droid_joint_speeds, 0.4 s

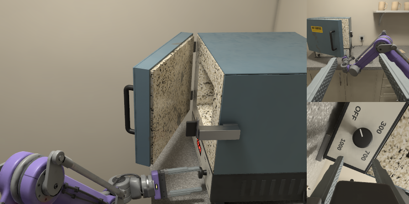R joints 27 43 135 -96 60 -12, 461 -670 990, 5 -99 9, 38 10 92, 55. L joints 18 -8 84 86 108 87, 345 55 1319, -1 -100 -7, -100 0 9, 80. Torso joints 294. Camera -315 -499 1647, 89 -4 -45, -4 -100 0

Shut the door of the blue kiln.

[0.03, -0.34, 0.54, -0.55, -0.08, 0.74, 0.32, 0.00, 0.00, 0.00, 0.00, 0.00, 0.00, 0.00, 0.000]
